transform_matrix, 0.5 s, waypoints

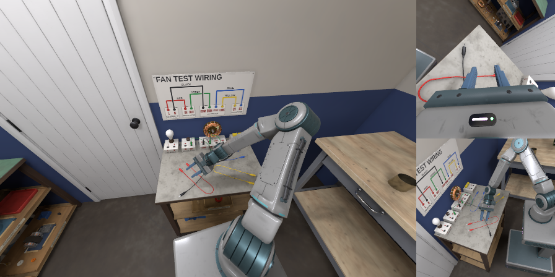R 464 98 113, 11 73 -67, 71 41 57, 40. Base. Head -16 42. Camera 4 127 771, 72 -20 -67, -27 -96 0
matrix: -0.692 0.714 0.107 0.464 0.539 0.413 0.735 0.098 0.480 0.566 -0.670 0.113; gripper: 0.040
base: 0.000 0.000 0.000
head: -0.273 0.733

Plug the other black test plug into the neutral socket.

matrix: -0.250 0.923 -0.294 0.420 0.570 0.386 0.725 0.141 0.783 0.013 -0.623 0.074
head: -0.274 0.730
